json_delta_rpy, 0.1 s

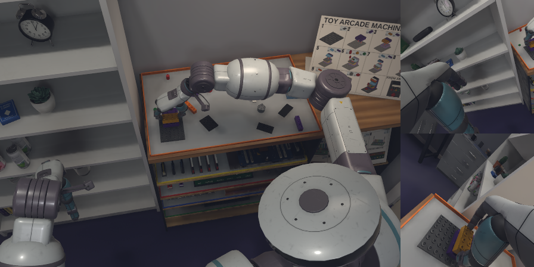R 805 54 68, 18 -3 -98, 34 94 3, 36, tips 21 20 153, 21 97 154, 9 56 78. L 561 473 274, 0 0 -100, -100 0 0, 119, tips 21 14 152, 30 -130 154, 6 -130 154. Camera 28 340 1183, 49 -26 -83, -47 -88 0

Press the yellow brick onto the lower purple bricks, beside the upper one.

{"right": {"position": {"x": 0.4, "y": -0.2, "z": -1.8}, "grip": 0.18}}
